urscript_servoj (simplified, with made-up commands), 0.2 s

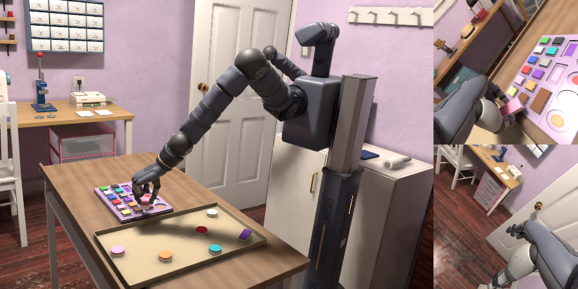R joints 84 44 -56 112 -117 102 -124, 540 -184 313, 0 0 -100, 100 0 0, 96, tips 15 -12 123, 21 106 124, 4 106 125, -13 107 122, -28 104 102. L joints 22 123 -86 100 12 -5 125, 213 721 73, 0 0 -100, -63 -78 0, 11, tips 15 -27 124, 16 -63 125, 6 -44 64, -10 -41 57, -22 -41 52. Torso joints 665. Camera -648 1389 616, 63 -72 -30, -73 -67 8
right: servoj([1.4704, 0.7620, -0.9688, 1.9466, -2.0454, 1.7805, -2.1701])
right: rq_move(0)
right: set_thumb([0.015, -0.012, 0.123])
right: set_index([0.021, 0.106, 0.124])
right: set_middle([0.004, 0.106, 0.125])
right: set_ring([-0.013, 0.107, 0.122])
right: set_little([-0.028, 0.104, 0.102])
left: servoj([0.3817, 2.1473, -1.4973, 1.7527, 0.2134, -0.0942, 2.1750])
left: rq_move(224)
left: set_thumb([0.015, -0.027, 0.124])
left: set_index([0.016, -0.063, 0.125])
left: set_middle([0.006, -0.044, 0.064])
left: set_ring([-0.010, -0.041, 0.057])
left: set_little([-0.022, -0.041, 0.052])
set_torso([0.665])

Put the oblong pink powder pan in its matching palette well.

right: servoj([1.4710, 0.7618, -0.9680, 1.9450, -2.0437, 1.7805, -2.1710])
left: servoj([0.0443, 2.1541, -1.1913, 1.8290, 0.4457, -0.2741, 2.2686])
left: rq_move(255)
left: set_thumb([0.016, -0.039, 0.121])
left: set_index([0.017, -0.053, 0.122])
left: set_middle([0.006, -0.045, 0.063])
left: set_ring([-0.010, -0.042, 0.056])
left: set_little([-0.022, -0.042, 0.051])
